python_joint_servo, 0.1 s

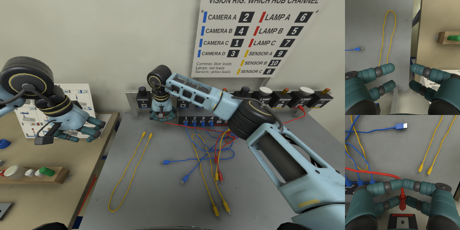R joints 82 2 -76 70 -103 100 154, 496 45 155, 0 0 -100, -3 100 0, 0, tips 19 -5 107, 19 5 107, -19 11 107, -19 -11 107. L joints 86 80 -66 131 -77 106 143, 346 288 236, -1 0 -100, 0 100 0, 25, tips 19 21 109, 19 -21 109, -19 -21 109, -19 21 109. Torso joints 735. Base. Head 0 47. Camera 134 2 575, 68 0 -73, 0 -100 0
right.servo_j([1.424, 0.036, -1.321, 1.217, -1.799, 1.743, 2.681])
right.gripper.move(0.000)
right.move_thumb(0.019, -0.005, 0.107)
right.move_index(0.019, 0.005, 0.107)
right.move_middle(-0.019, 0.011, 0.107)
right.move_ring(-0.019, -0.011, 0.107)
left.servo_j([1.504, 1.392, -1.153, 2.282, -1.341, 1.845, 2.487])
left.gripper.move(0.025)
left.move_thumb(0.019, 0.021, 0.109)
left.move_index(0.019, -0.021, 0.109)
left.move_middle(-0.019, -0.021, 0.109)
left.move_ring(-0.019, 0.021, 0.109)
torso.move(0.735)
base.move(0.000, 0.000, 0.000)
head.move(0.000, 0.815)

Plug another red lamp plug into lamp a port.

right.servo_j([1.425, 0.034, -1.321, 1.215, -1.799, 1.743, 2.682])
right.move_thumb(0.019, 0.006, 0.098)
right.move_index(0.019, -0.010, 0.093)
right.move_middle(-0.019, -0.005, 0.093)
right.move_ring(-0.019, 0.006, 0.093)
left.servo_j([1.503, 1.393, -1.153, 2.282, -1.341, 1.845, 2.487])
left.gripper.move(0.026)
left.move_ring(-0.019, 0.020, 0.109)
